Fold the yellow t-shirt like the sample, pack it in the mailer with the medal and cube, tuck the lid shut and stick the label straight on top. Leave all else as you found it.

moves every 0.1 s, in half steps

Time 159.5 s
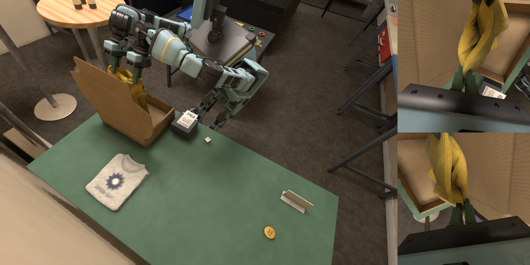C554 R417648434476589460457454423007e439629527 L445647419477589460545546576007e523617405

L498500499500498500500 B499502497
R498500499 L497502498 B499502498
hold
hold
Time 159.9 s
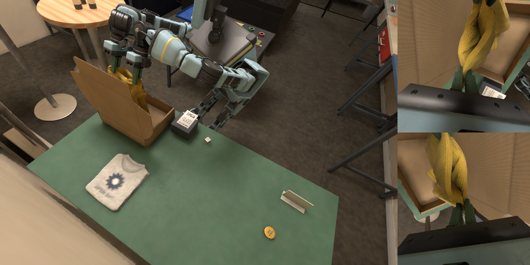C554 R417648434477589460456454423007e440629527 L445647419477589460545546577007e523618405

hold
hold
hold
hold
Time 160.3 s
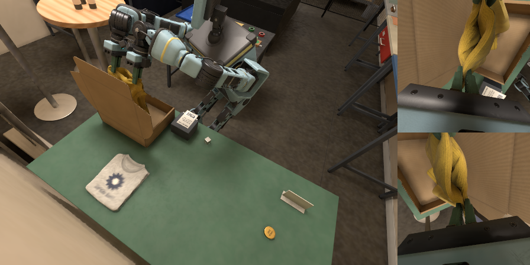C554 R417649434477589460456454423007e440629527 L444647419477589460545546577007e523618405

hold
hold
hold
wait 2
R499504502 L500504500
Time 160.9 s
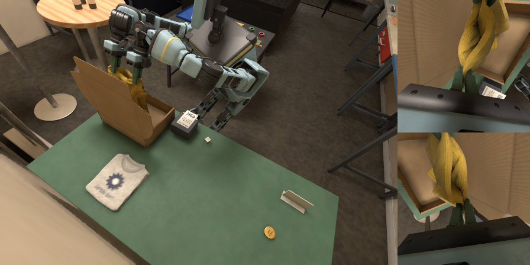C554 R417648434477589460456454423007e440629527 L444647419477589460545546577007e523618405

R498508503498502499500 L502508501499500502500
R495512504497502501500 L503512499
R495512504 L501512498497500501500
R496514502497500501500 L501512498496500502500
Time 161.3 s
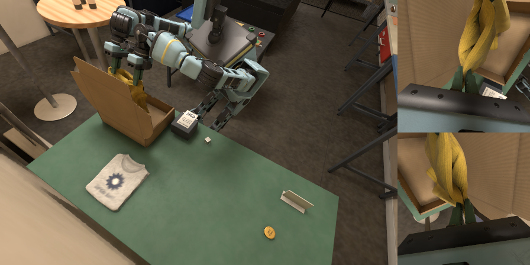C554 R417651435476588459456453424007e439630529 L445650419476588459545547576007e523619404

R495514504497500501500 L503512499496500502500
R494514506496500502500 L503514499
R495514504496500502500 L500516500497500501500
R494516503497500501500 L500516500496500502500
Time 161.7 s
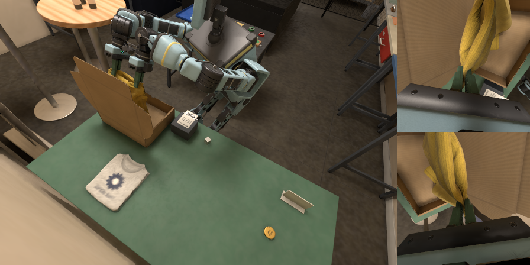C554 R415654436475587457456450425007e437633532 L445653419475587457544549575007e523620403

R494516503497500501500 L500516500496500502500
R494518503496500502500 L498516499
R495518501496500502500 L498518499497500501500
R492518502 L498518499496500502500
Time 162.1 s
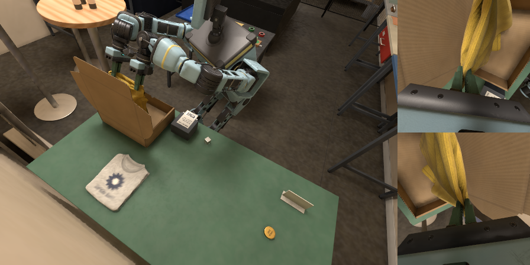C554 R414658437474586455457448426007e435636534 L445657419474586456543552574007e523621402

R493518500496500502500 L497518498496500502500
R494518499 L495518497496500502500
R494518499496500502500 L494518499496500502500
R493518496496500502500 L493518496496500502500
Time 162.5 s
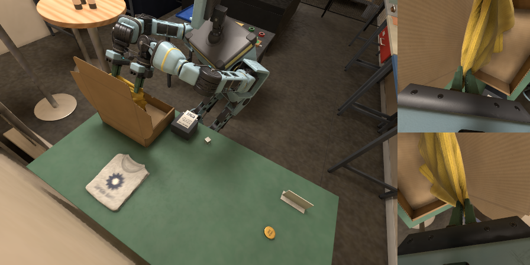C554 R413662437472584453458446427007e434638536 L444660418472584453542554572007e523623402

R493518496496500502500 L493518496495500501500
R492518493496500502500 L492518493495500501500
R493516491495500501500 L492518493496500502500
R492516490496500502500 L492518490496500502500e500500500
